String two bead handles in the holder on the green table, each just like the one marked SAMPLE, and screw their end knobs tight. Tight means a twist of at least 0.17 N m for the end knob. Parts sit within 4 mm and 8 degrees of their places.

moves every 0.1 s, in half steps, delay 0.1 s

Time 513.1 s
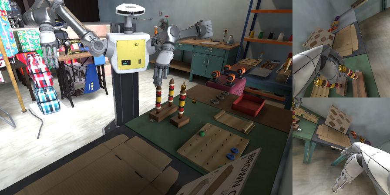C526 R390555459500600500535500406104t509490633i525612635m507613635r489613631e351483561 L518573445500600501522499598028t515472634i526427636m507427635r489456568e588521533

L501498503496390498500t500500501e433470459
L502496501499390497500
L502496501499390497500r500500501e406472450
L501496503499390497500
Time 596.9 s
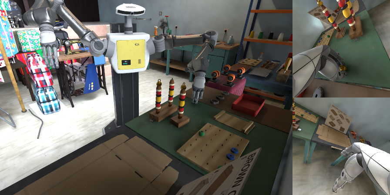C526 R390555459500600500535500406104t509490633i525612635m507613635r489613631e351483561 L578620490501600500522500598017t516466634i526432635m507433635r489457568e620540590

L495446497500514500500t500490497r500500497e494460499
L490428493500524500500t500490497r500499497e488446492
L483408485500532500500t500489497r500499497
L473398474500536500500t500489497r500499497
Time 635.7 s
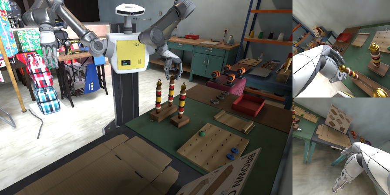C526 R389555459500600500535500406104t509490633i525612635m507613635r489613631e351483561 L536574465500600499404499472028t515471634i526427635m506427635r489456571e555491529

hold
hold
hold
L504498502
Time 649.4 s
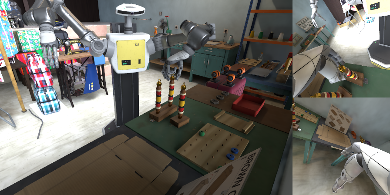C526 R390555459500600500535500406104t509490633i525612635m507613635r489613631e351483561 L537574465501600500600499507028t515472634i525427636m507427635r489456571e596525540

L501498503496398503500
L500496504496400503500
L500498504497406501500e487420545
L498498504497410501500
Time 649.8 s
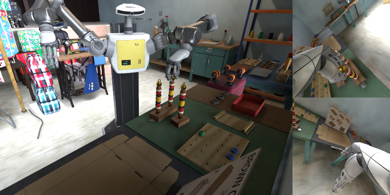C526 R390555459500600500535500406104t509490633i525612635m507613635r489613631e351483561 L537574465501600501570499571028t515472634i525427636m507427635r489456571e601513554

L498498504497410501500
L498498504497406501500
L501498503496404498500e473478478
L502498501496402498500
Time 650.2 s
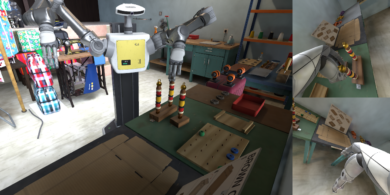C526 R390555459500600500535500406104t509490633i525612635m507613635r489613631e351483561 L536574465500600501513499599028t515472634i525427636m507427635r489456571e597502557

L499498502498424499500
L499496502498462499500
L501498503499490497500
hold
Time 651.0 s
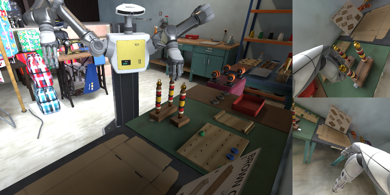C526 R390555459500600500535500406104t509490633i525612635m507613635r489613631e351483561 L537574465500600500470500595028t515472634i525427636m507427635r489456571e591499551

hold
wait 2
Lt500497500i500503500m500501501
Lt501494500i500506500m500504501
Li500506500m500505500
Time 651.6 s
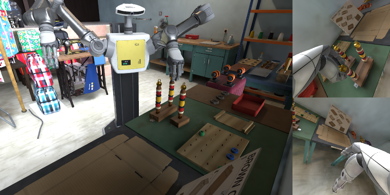C526 R390555459500600500535500406104t509490633i525612635m507613635r489613631e351483561 L537574465500600500470500595026t515470634i525429636m507428636r489456571e591499551

Lt501495500i500507500m500506500
Lt500501500i500502500m500506500
Li500501499m500505500
hold
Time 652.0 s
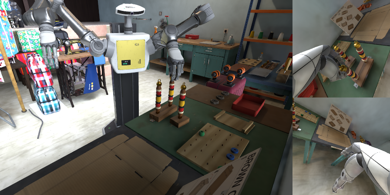C526 R390555459500600500535500406104t509490633i525612635m507613635r489613631e351483561 L537574465501600500470500595019t515468635i526433637m507434636r489456571e591499551

Lt502483495i499510497m500505497r500500499
Lt503473491i498514496m499508495r500500497
Lt503476493m499508496
Lt502476492i497515495m499509496r500500497
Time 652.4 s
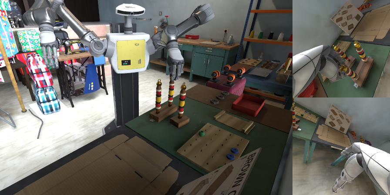C526 R390555459500600500535500406104t509490633i525612635m507613635r489613631e351483561 L537574465500600500470500595015t516466634i526433636m506437635r489456569e591499551

Lt502476492i497516495r500500497
Lt502476491r500500497
Lt502475491i497517494r500500497
Lt502474491r500499497
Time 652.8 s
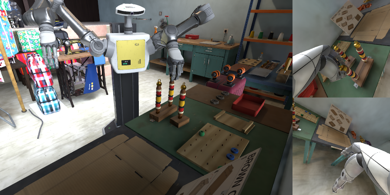C526 R390555459500600500535500406104t509490633i525612635m507613635r489613631e351483561 L537574465500600500470500595015t516466634i526434636m506437634r489456566e591499551

Lt502474490r500499497
Lt502473490i497518493r500499497
Lt502473490m500509496r500499497
Lt502472489
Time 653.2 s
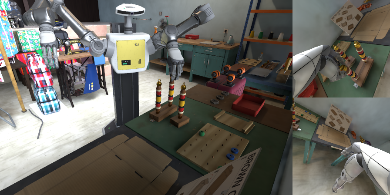C526 R390555459500600500535500406104t509490633i525612635m507613635r489613631e351483561 L537574465500600500470500595014t516466634i526434636m506437634r489455563e591499551

Lt503471489i496518493r499499499
Lt502472489
Lt501486496i498509497m500504498
Lt500501500i501500500m500501500r501500500
Li500499500m500499500
Lt500501500
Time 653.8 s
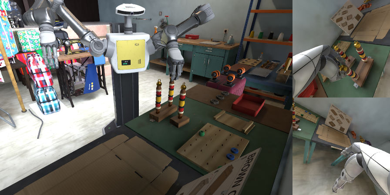C526 R390555459500600500535500406104t509490633i525612635m507613635r489613631e351483561 L537574465500600500470500595015t516466634i527434636m506437634r488454561e591499551

Li499499500m500499500
Lt500501500i500499500m500498500
Lt499504500i500494500m500493500r500501501
Lt499506499i499493499m500490500r500502505
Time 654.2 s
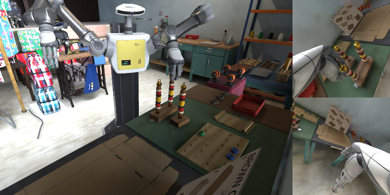C526 R390555459500600500535500406104t509490633i525612635m507613635r489613631e351483561 L537574465500600500470500595019t515469634i527431636m506436635r490454561e591499551

Lt499503499i499496499m501493500r500503507
Lt500500499r500502507
Lt500498500i499501500r500500506
Lm500500501
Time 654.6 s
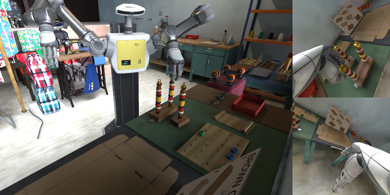C526 R390555459500600500535500406104t509490633i525612635m507613635r489613631e351483561 L537574465501600500470500595030t515473634i526426635m507427635r490457567e591499551

hold
hold
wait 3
L503496504
hold
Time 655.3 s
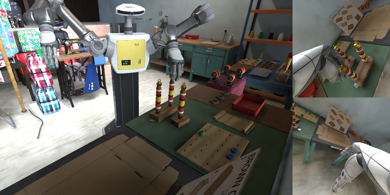C526 R390555459500600500535500406104t509490633i525612635m507613635r489613631e351483561 L537574465501600500470500595028t515471634i525427635m507427636r490456571e591499551

hold
hold
L498500504
hold
hold
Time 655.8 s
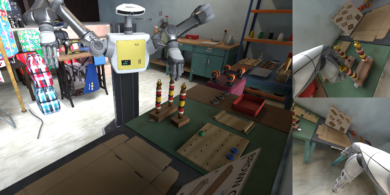C526 R390555459500600500535500406104t509490633i525612635m507613635r489613631e351483561 L537574465500600500470500595028t515471634i525427635m507427636r490456571e591499551

hold
Lt500498501i500504500m500504500
Lt501496501i500505500m500506500
Li500505500
Lt501494500i500505500m500506500
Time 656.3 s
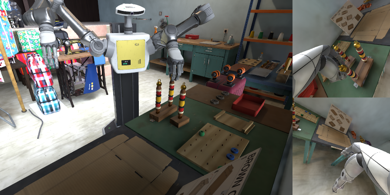C526 R390555459500600500535500406104t509490633i525612635m507613635r489613631e351483561 L537574465500600500470500595022t515469635i526431636m507431636r490456571e591499551

Lt501494500i500503500m500506500
Lt500499500i500500499m500506500
Lt501491497i499505498m500503498
Lt502479493i498511497m500508495r500500498
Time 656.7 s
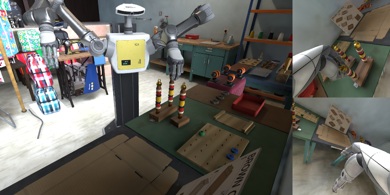C526 R390555459500600500535500406104t509490633i525612635m507613635r489613631e351483561 L537574465501600500470500595018t515468635i526432635m507435637r490456571e591499551

Lt503473490i498513496m500509494r500500497
Lt502476491
Lt502475491i498514495m499510495r500500497
Lt502475491r500500497
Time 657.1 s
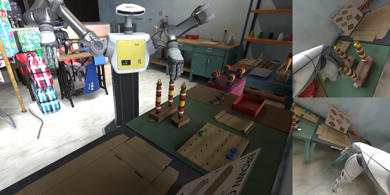C526 R390555459500600500535500406104t509490633i525612635m507613635r489613631e351483561 L537574465500600500470500595015t516465634i526432635m507436635r490456568e591499551

Lt502475491
Lt502474490i497515495m500510496r499500497
Lt503474490r499499497
Lt503473490
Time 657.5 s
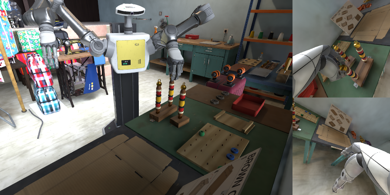C526 R390555459500600500535500406104t509490633i525612635m507613635r489613631e351483561 L537574465500600500470500595014t516465634i526432635m506437635r489456564e591499551

Lt503473489m500510495r500499497
Lt503472489i497516494m499511495r500499498
Lt503471489i497517494r500499498
Lt501485496i498509498m500506498r500499500
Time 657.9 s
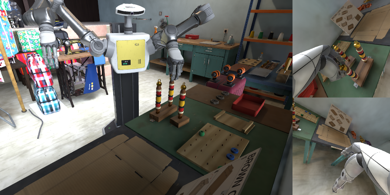C526 R390555459500600500535500406104t509490633i525612635m507613635r489613631e351483561 L537574465500600500470500595014t516465634i526432635m506437635r489455561e591499551

Lt500501500i499500500m501500500r500501501
Li500499500m501499500
Lm500499500r500501501
Lt500500499i500499500m500499500
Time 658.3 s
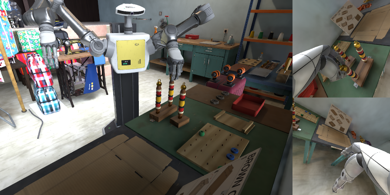C526 R390555459500600500535500406104t509490633i525612635m507613635r489613631e351483561 L537574465500600500470500595018t516467635i526431636m507436635r489455562e591499551

Lm500498500
Lt499504500i500495500m500494500r500500501
Lt499505500i499494499m500491500r500501504
Li499496499m500494500r500501506
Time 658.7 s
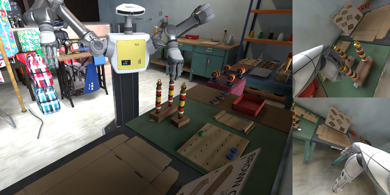C526 R390555459500600500535500406104t509490633i525612635m507613635r489613631e351483561 L537574465501600500470500595023t515469634i527428636m507432635r489455563e591499551

Lt500502500i499500500r500501506
Li500502500r500500505
Lt500499500
hold
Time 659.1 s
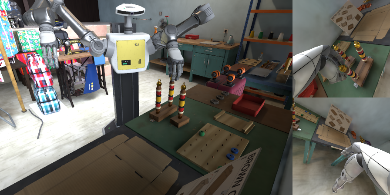C526 R390555459500600500535500406104t509490633i525612635m507613635r489613631e351483561 L537574465500600500470500595029t515472634i526426635m507427635r489456570e591499551

Lr500500501
hold
L499498502
L498498499
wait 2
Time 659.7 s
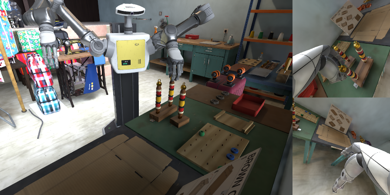C526 R390555459500600500535500406104t509490633i525612635m507613635r489613631e351483561 L536574465501600500470500595028t515471634i526427635m507427635r489456571e591499551

hold
Lt500499500i500501500m500501500
Lt501496500i500504500m500505500
hold
Lt501496500i500504500m500505500
Lt501496500i500504500m500505500
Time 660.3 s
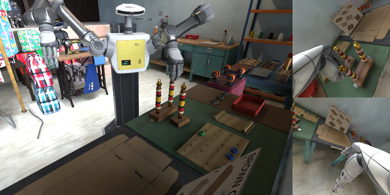C526 R390555459500600500535500406104t509490633i525612635m507613635r489613631e351483561 L536574465500600500470500595022t515469634i526430635m507431635r489456571e591499551

Lt500501500i500504500m501500500
Li500505500m500499500
Lt501493498i499502499m500504498
Lt502480494i499506497m499510496r500500497
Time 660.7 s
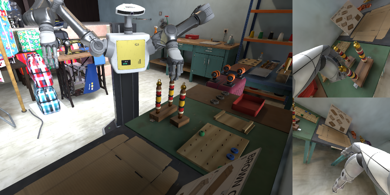C526 R390555459500600500535500406104t509490633i525612635m507613635r489613631e351483561 L536574465501600500470500595020t515469634i526434636m507432635r489456571e591499551

Lt502478493i498506497
Lt502478493i498509497m499510496r500500497
Lt502478493i498510497m500511496r500500497
Lt502479493r500500497
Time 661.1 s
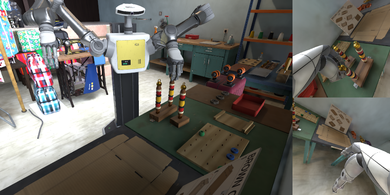C526 R390555459500600500535500406104t509490633i525612635m507613635r489613631e351483561 L536574465501600500470500595016t516465634i525433635m506433635r489456568e591499551

Lt502479493i499511497r500500497
Lt501479493r500499497
Lt501479493r500499497
Lt501479493r500499497
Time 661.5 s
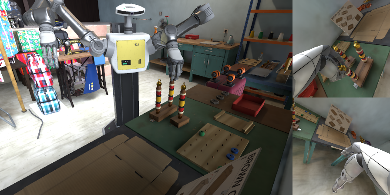C526 R390555459500600500535500406104t509490633i525612635m507613635r489613631e351483561 L536574465501600500470500595016t516465634i526433635m507433635r489456564e591499551

Lt501479493r500499497
Lt501479493m499511495
L501500503500502500500t501479493r500499499
L501498503500514500500t501479493r500499499
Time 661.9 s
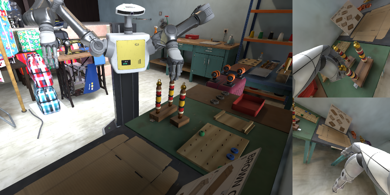C526 R390555459500600500535500406104t509490633i525612635m507613635r489613631e351483561 L536574465501600500470500595016t516466634i526434635m507433635r489455561e591499551

L501498503501528503500t501479492e515506516
L503500504501548503500t501479493
L502498505500562500500t502477492m499512495
L502498505500568500500t502475490i497512495m499513494
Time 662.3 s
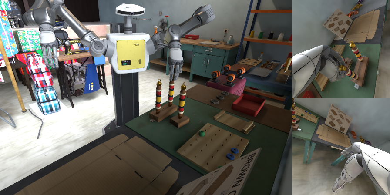C526 R390555459500600500535500406104t509490633i525612635m507613635r489613631e351483561 L536574465500600501495499600015t516465634i526434635m506434635r489454560e594500554

L503498504499566502500t502472489i497514495m500515494e517508519
L501498503499544502500t503471488i497515494m500515493
Lt502471488
Lt502474490i498513496m500514494
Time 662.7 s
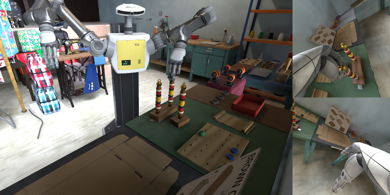C526 R390555459500600500535500406104t509490633i525612635m507613635r489613631e351483561 L536574465500600500532500595015t516465634i526434635m506434635r489454560e597502558

L501498503t502472489i498514495m500515493
L501498503499502502500t502471488
L501498503500514500500t502471488
L500498504500530500500t502471488
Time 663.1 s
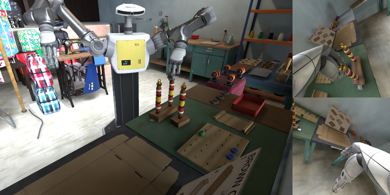C526 R390555459500600500535500406104t509490633i525612635m507613635r489613631e351483561 L536574465500600500532500595015t516465634i527434635m506434635r489454560e598502558

L502498505500548500500t502471488
L503498504502562501500t501474490i497513495m500514494
L504500502502568501500t500480493i497510496m500511495
L501498503500568500500t500480493
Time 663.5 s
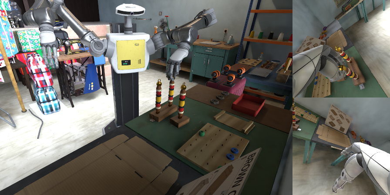C526 R390555459500600500535500406104t509490633i525612635m507613635r489613631e351483561 L537574465500600500564500577015t516465634i526434635m506434635r489454560e599505558

L500498504500544500500t501477492i497512496m500512495
L500498504500520500500t501474490i498514495m500514494
Lt501471488i498516494m500515493
Lt501471488
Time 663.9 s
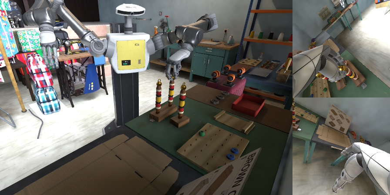C526 R390555459500600500535500406104t509490633i525612635m507613635r489613631e351483561 L537574465500600500582500558015t516465634i526433635m506434635r489454560e601512554

L501498503502502501500t501471488
L501498503500514500500t501471488
L501498503500526500500t501471488
L501498503500536500500t501471488e495524473
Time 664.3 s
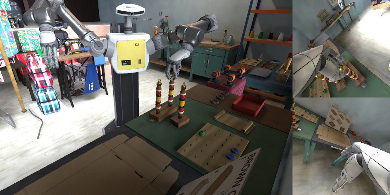C526 R390555459500600500535500406104t509490633i525612635m507613635r489613631e351483561 L537574465500600500584500555015t516465634i526434635m506434635r489454560e601513553

L501498503500540500500t501471488
L501498503500542500500t501471488
L503498504500540500500t501471488m500512494
L503498504500526500500t501471488i496517494
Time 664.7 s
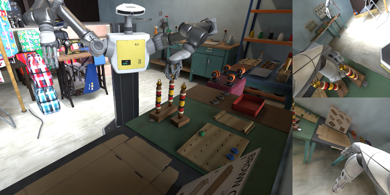C526 R390555459500600500535500406104t509490633i525612635m507613635r489613631e351483561 L537574465500600500596500527013t516464634i527432635m506439633r489454560e600518548

Lt501471488i496519493m500507496
Lt501472488m500507497
Lt500472488
Lt500478492i497515495m500505498
Lt500493498i498505499m500502499
Lt500501500i499500500m500500499
Li500499500m500499500
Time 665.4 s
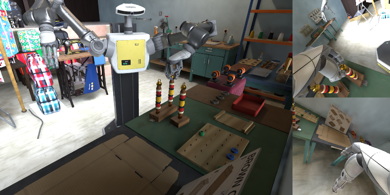C526 R390555459500600500535500406104t509490633i525612635m507613635r489613631e351483561 L537574465500600500598500520013t516465634i527431635m506439633r489454560e600521546

hold
Lt500500499i500499500m500499500
Lt500502500i500497500m500496500
Lt499505500i499496499m500491500r500501503
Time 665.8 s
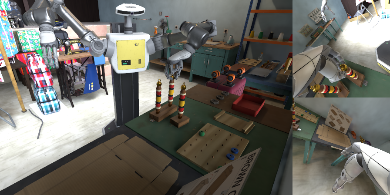C526 R390555459500600500535500406104t509490633i525612635m507613635r489613631e351483561 L537574465500600500598500520017t516466634i527429636m506438633r489454560e600520546

Lm500491502r500501506
Li499499500r500501507
Lt500501501i500501501r500501506
L499498502500490500500r500501505
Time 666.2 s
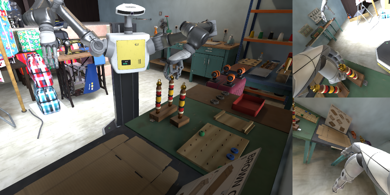C526 R390555459500600500535500406104t509490633i525612635m507613635r489613631e351483561 L537574465500600500598500520028t515471634i526425635m506428635r489455565e600520546

L499498502500476500500i500502500r500502504e502482514
L498498504500456500500
L499498506500444500500
L499498506499460502500m501499500
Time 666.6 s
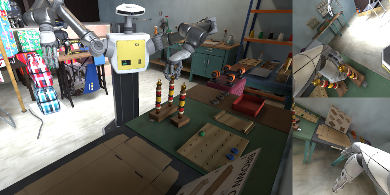C526 R390555459500600500535500406104t509490633i525612635m507613635r489613631e351483561 L537574465500600501591499541027t515471634i526427636m506428635r489457571e600517549

L498498504499484502500
hold
L502498501
hold
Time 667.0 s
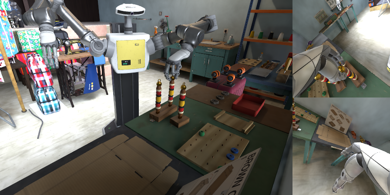C526 R390555459500600500535500406104t509490633i525612635m507613635r489613631e351483561 L536574466500600501585500552028t515471634i526427636m507427635r489457571e601514553

L503498504
L502498501
hold
hold
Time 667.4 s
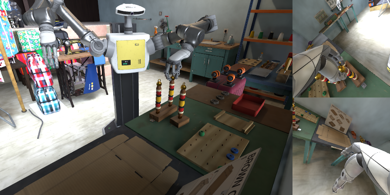C526 R390555459500600500535500406104t509490633i525612635m507613635r489613631e351483561 L537574465500600500585500552028t515471634i526427636m507427635r489457571e601514553

hold
Lt500497500i500502500m500501500
Lt501494500i500506500m500505500
hold
Lt501495500i500506500m500505500
